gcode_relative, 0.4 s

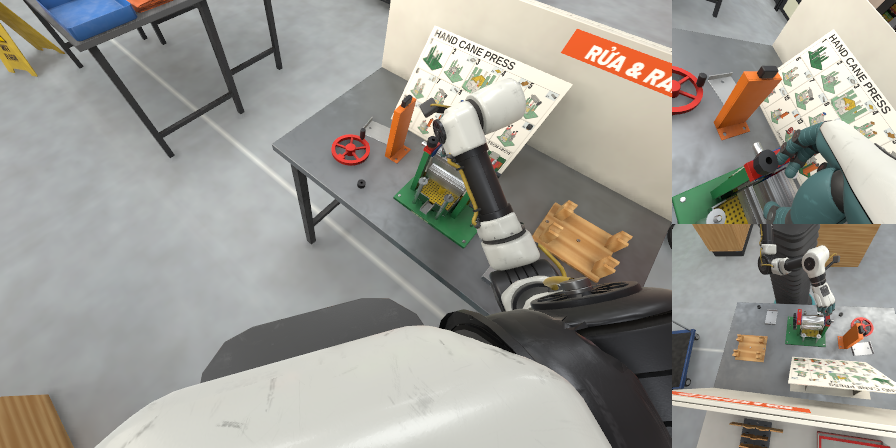R 479 -401 219, 1 0 -100, 93 -37 1, 36, tips 15 23 124, 24 78 126, 6 70 125, -10 41 65, -22 40 58. Base. Camera 56 -23 733, 47 -12 -88, -25 -97 0

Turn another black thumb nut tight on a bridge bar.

G91 G1 X-12.2 Y19.0 Z1.5 A0.0 B0.0 C0.0 S30.0
M100 (index) -0.2 -4.5 -1.1
M100 (ring) 0.0 0.4 1.1
M100 (little) 0.3 -1.2 1.3
